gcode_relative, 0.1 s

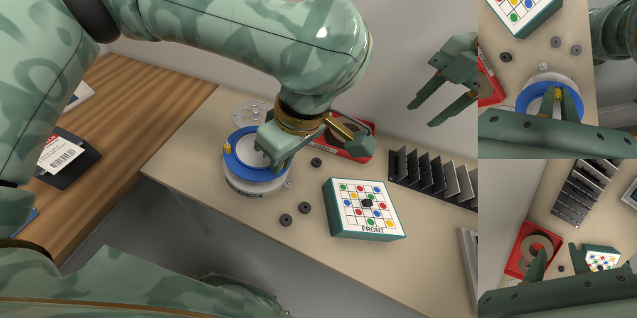R 584 -257 166, 1 1 -100, -84 -54 -1, 42. L 408 -1 112, 1 0 -100, -81 59 0, 13. Base. Head 17 56. Camera 205 21 407, 54 17 -83, 30 -95 0

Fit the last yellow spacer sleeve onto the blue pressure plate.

T2 G91 G1 X0.0 Y0.0 Z0.0 A0.0 B0.0 C0.0 S6.0
